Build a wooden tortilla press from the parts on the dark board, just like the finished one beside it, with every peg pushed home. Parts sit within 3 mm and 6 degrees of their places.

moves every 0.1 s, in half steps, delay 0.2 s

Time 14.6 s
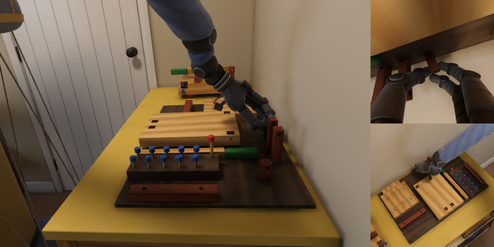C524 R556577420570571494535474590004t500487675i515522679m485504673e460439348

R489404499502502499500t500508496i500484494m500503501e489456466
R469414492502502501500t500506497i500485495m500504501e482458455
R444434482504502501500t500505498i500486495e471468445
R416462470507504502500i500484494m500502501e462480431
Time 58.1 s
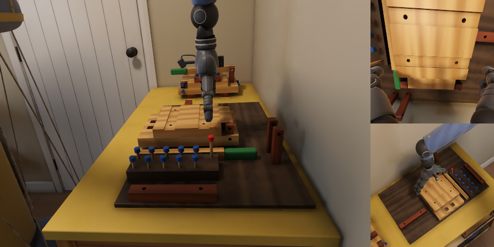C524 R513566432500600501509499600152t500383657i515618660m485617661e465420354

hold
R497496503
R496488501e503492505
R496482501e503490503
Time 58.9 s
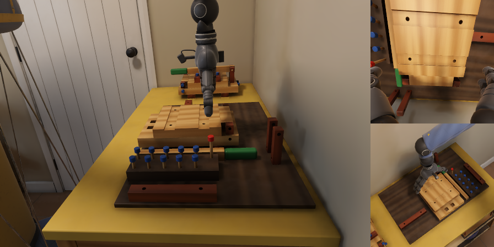C524 R513563433500600501509499600152t500382657i515619660m485617661e465417354

hold
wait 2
Rt500503503i500496503m500498502
Rt500511510i500487509m500489508
Rt500521517i500478515m500480514
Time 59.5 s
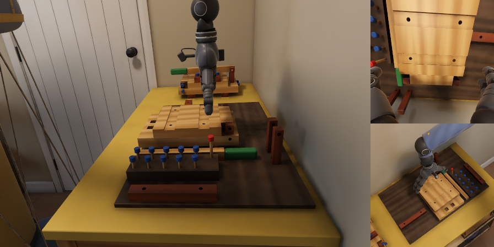C524 R513563432500600501509499600152t500382657i515618661m485617661e465417354

Rt500523516i500478513m500479513
Ri500484510m500483510
hold
Ri500496502
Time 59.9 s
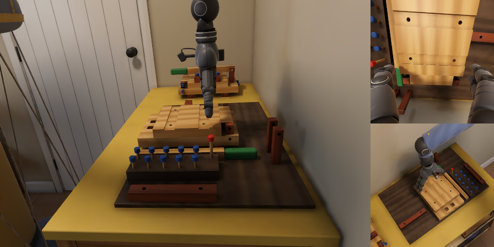C524 R513563432500600501509499600152t500406675i515594676m485595676e465417354

hold
R497496503t500504500i500495500m500495500
R496496507500496500500t500512500i500488500m500488500
R495496512500492500500t500512500i500489500m500489500
R493498520499488498500t500510500i500490500m500489500
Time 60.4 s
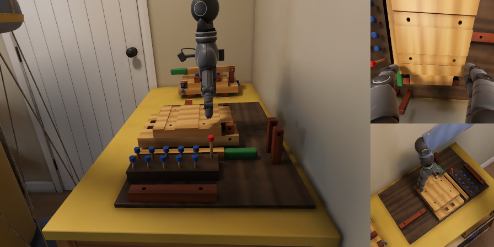C524 R512563433500600501508499600148t500414677i515584679m485584679e466417354

R489498528499484498500t500507500i500490500m500489500
R488496532500480500500t500506500i500490500m500489500
R488496534500480500500t500506500i500490500m500489500
R487496536500478500500t500506500i500490500m500489500
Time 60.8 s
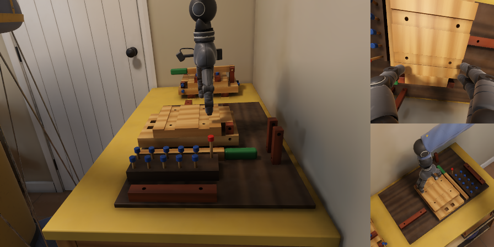C524 R511563438500600501496499600121t500426677i515570679m485570678e467417358

R487498536500478500500t500507500i500489500m500489500e512496532
R486498535500478500500t500508500i500489500m500489500
R487496536500478500500t500508500i500489500m500489500
R487496536500478500500t500509500i500489500m500489500
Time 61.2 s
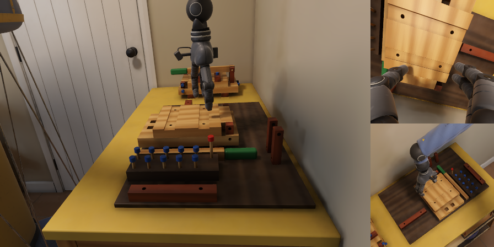C524 R509563444500600501482499598103t500433677i515559679m485558678e469415364

R486496535500480500500t500509500i500489500m500488500
R486496535500478500500t500509500i500488500m500488500
R488496534499478498500t500509500i500488500m500488500
R487496536499480498500t500511500i500489500m500494500
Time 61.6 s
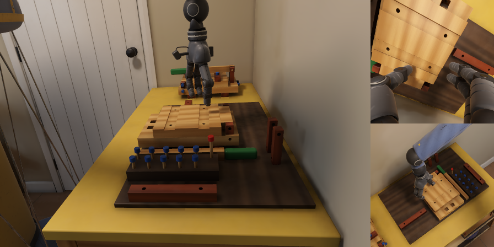C524 R507563452500600501467499594078t500444677i515546679m485544678e471415370

R487498536500478500500t500511500i500494500m500495500e509496535
R488498534500478500500t500512500i500496500
R487496536500478500500t500502499i500497499m500497499
R485498537500478500500t500509498i500492498m500492498
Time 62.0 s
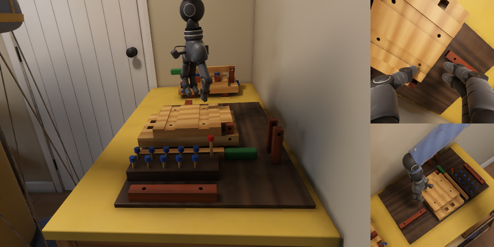C524 R504563460500600501450500586053t500459677i515534679m485534679e473413377

R486496535500478500500t500502499i500499499m500498499
R486496535500478500500t500510499i500495499m500494499
R489496536500480500500t500502501i500504501m500503501
R487498536500480500500i500503501
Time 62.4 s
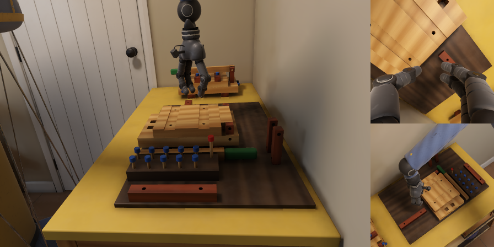C524 R502562466500600501438500578043t500464676i515530677m485530677e474413383

R487498536500478500500t500498501e506496538
R486498535499478498500
R487496536499478498500m500501500
R486498535500478500500
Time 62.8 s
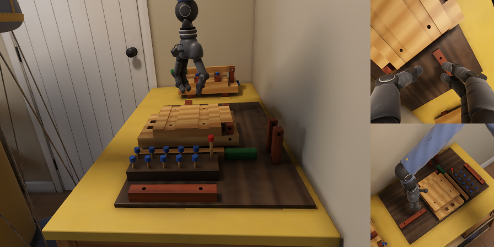C524 R500562474500600501426500567044t500466677i515532678m485532678e475411391

R488498534500478500500
R488500532500478500500
R487504530500478500500
R490512525500480500500
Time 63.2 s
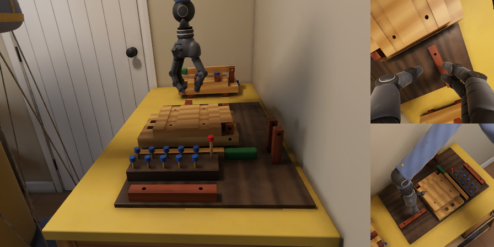C524 R498563481500600500416500554044t500466677i515532678m485533678e476411398

R491520521500480500500
R492526518500478500500
R493528514500478500500e502532516
R493530512499478498500
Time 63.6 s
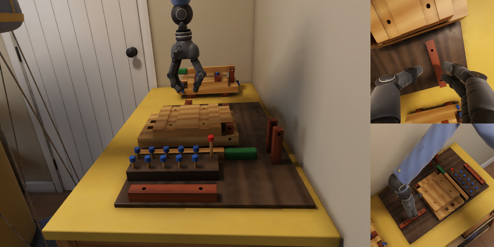C524 R496566486500600500408500540044t500466677i515532678m485533678e476413403

R493530514499478498500
R494528516500480500500e499538513
R493530514500480500500e499538513
R495530512501480498500
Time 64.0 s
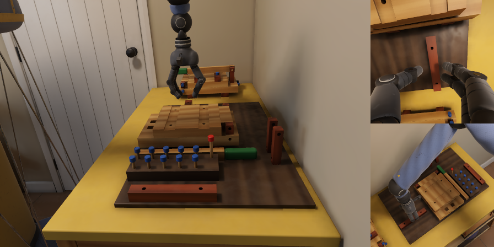C524 R495574489500600500403500523044t500466677i515532678m485533678e476420407

R495524512501480498500e499528513
R494518510500486500500e498538499
R496510507500492500500e498536494
R497504503500496500500
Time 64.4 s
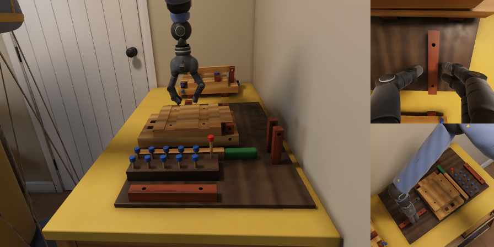C524 R494579491500600500401500510044t500466677i515532678m485533678e476425408

hold
hold
hold
hold
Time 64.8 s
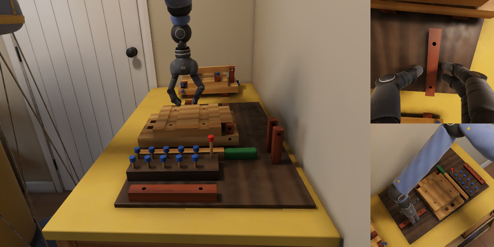C524 R494581491500600500400500508044t500466677i515532678m485533678e476427408

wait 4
R499506502e499518504
R499516504498502501500e497536503
R501526504498504501500e496552499
R501528504498504501500e495548505
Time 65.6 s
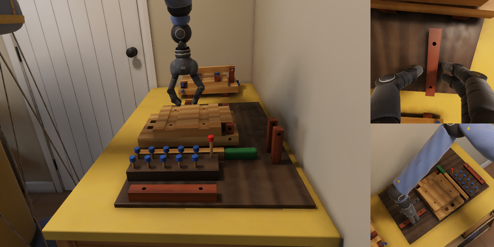C524 R494582491500600500400500508044t500466677i515532678m485533678e476430408

R499522502
R497512503
R496508501
hold
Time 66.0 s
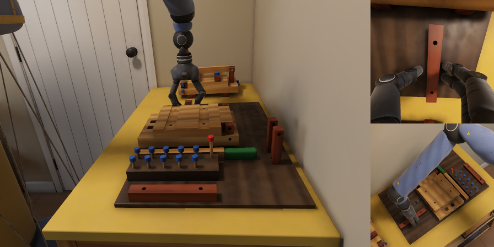C524 R495587492499600499401499510044t500466677i515532678m485533678e475437408

hold
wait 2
R498498501t500509500i500491500m500492500
Rt500512500i500488500m500488500
Rt500512500i500488500m500488500
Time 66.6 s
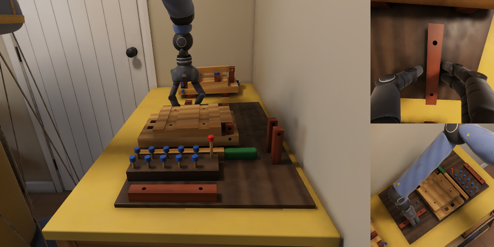C524 R495588492499600499401499510041t500468677i515531678m485531678e475437408

Rt500502499i500498499m500499499
Rt500509496i500494497m500495497
Rt500518492i500488495m500488495
R499498502t500521491i500484494m500485495
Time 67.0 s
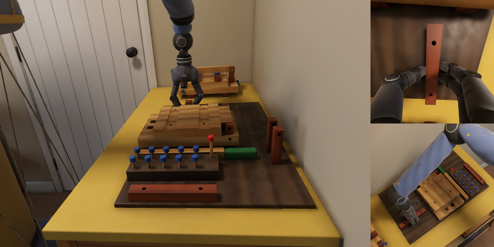C524 R495588492499600499401499510027t500474677i515524678m485525678e475437408

Rt500519492m500485495
Rt500521492i500482494m500483495
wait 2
R496492501
R498482501
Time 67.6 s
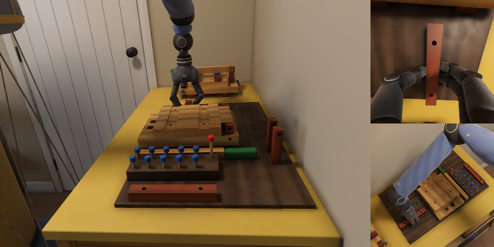C524 R495588492499600499401499510024t500477676i515523678m485524677e475437408

R499468498
R500444492
R500420485
R504402474498498501500e503432464
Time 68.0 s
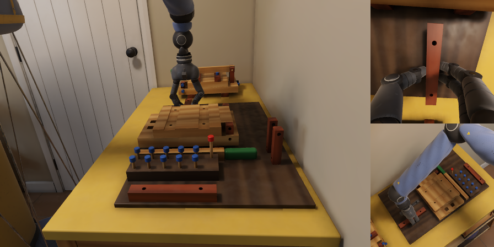C524 R495584492499600499400499510024t500477676i515523678m485524678e476433406

R506398461e500426452
R513416439500498500500e498438435
R518442419
R523468399
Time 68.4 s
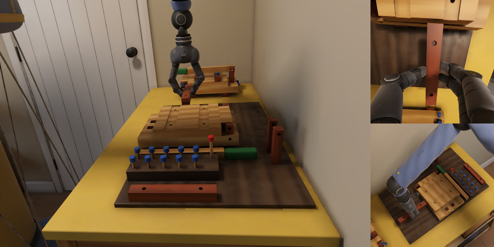C524 R496564484500600499400500509024t500477676i515523678m485524678e476418394

R524490386500498500500
R527496379e479486404
R527496381
R526498384498498501500
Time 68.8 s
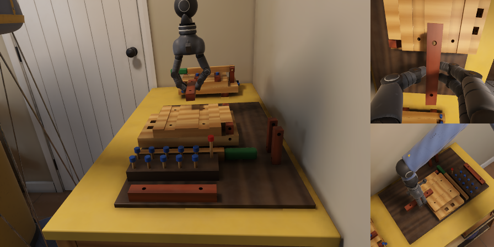C524 R502559462500600500400500508024t500477676i515523678m485524678e472413374

R521504391
R518506417
R511514446e488508470
R502514477e497508488
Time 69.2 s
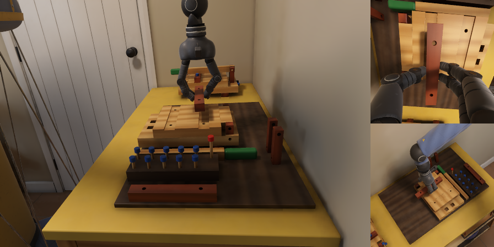C524 R508560436500600500400500507024t500477676i515523678m485524678e467412357

R500508494e500510498
Re501506502
R494502502
hold
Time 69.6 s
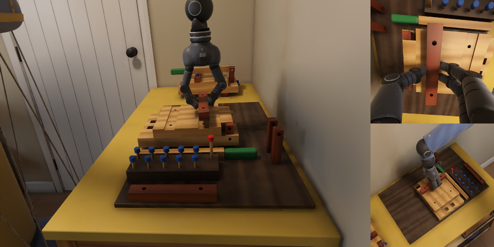C524 R508563432500600499400500507024t500477676i515523678m485524678e466414356

hold
hold
hold
hold
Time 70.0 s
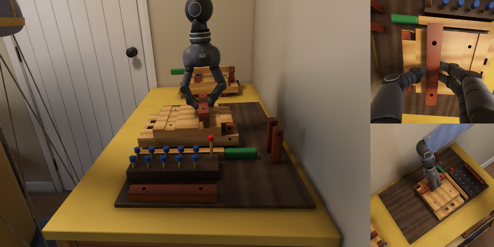C524 R508563432500600499400500507024t500477676i515523678m485524678e466413356

hold
hold
R497500503501500496500e497514488
R497506503502502491500e492528484
R497512503501502489500e493532479
